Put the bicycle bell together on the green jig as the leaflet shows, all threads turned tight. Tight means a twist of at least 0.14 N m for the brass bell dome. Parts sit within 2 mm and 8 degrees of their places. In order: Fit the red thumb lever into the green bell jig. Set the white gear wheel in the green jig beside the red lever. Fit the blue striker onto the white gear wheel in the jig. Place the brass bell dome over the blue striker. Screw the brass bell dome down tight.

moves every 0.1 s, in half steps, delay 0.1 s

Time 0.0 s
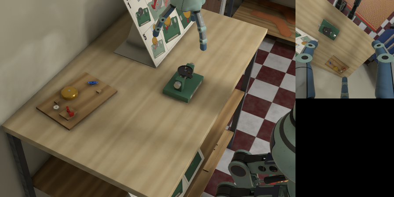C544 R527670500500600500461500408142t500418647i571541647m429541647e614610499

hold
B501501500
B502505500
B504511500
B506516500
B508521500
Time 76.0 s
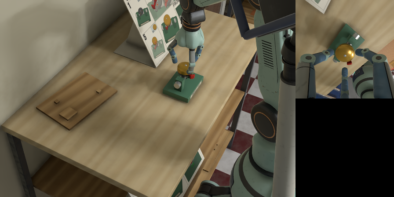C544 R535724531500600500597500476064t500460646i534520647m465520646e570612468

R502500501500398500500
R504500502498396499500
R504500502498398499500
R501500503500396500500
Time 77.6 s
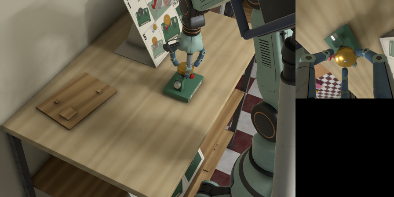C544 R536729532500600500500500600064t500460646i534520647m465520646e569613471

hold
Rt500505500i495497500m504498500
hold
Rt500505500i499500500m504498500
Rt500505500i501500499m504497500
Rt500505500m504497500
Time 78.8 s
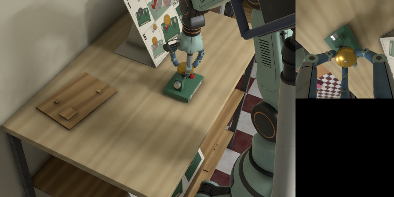C544 R536729532500600500500500600053t500467647i533519646m472516646e569613471

R500500500500526500500
R500500500500540500500
R501500498500552500500
R501500498500560500500
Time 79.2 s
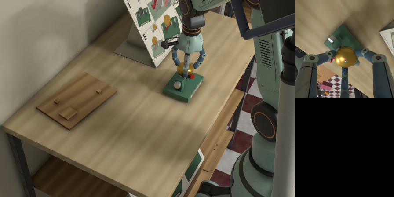C544 R536729532500600500518500598053t500467647i533519646m473516646e569613471

R501500498500562500500
R500500500500564500500i486495496m510492496
R500500500500562500500
R500500500500558500500
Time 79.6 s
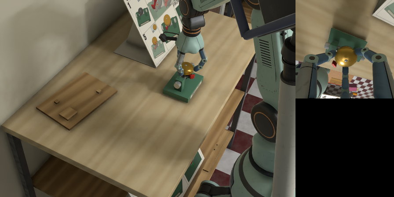C544 R536729532500600500565500576053t500467647i535517646m474517646e569613471

R500500500500548500500i484498496m508490496
R499500502502534501500i482501497m507490497
R502500501500518500500
R502500501500506500500i481502497m507489497
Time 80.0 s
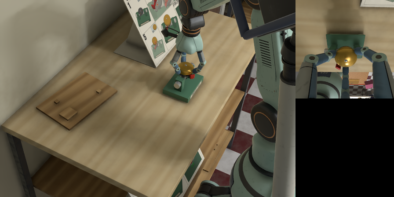C544 R536729531500600500584500554053t500467647i536515646m475518646e569613471

hold
Ri481503496m507488496
Rt500505498i492499498m504494498
Rt500501500i500499500m501500500
Rt500498500i502501500m499502500
Rt500496500i503503500m497503500
R502500501t500490500i507507500m489506500
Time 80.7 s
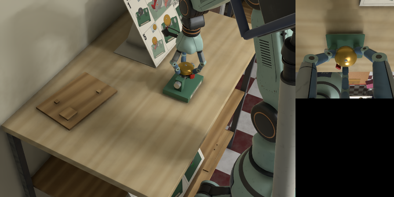C544 R536729531500600500585500553055t500466647i538514646m473518646e569613471

Rt500489499i506508500m489504500
Rt500494500i501505500m492502500
Ri496501500
R500492500
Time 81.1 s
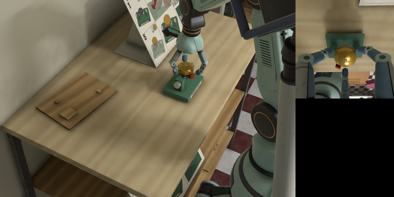C544 R536729532500600500585500552075t500455646i543522646m463522646e569613471

R500478500i497499500
R504456502
R511436505
R527428513
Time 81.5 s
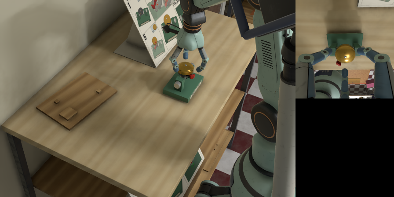C544 R536724532500600500585500552072t500456647i539521646m463522646e571612468

R550432526i499501500
R567444536
R576460540
R573476537
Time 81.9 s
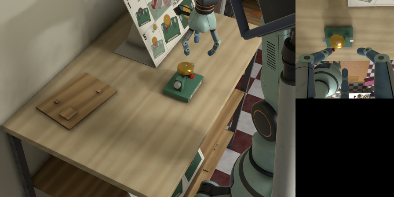C544 R546709537499600500585501552072t500456647i538522646m463522646e575610463

R564482532
R548488525
R532492517
R518496508
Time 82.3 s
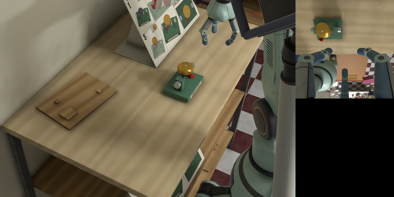C544 R560704544499600500585501552072t500456647i538522646m463522646e575611464

R507498503
R502500501
hold
hold
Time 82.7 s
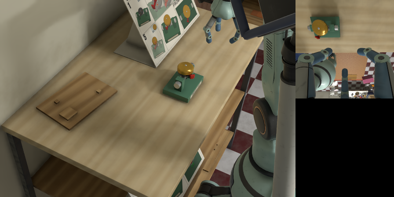C544 R563704545500600500585500552072t500456647i538522646m463522646e575611464

hold
hold
hold
hold
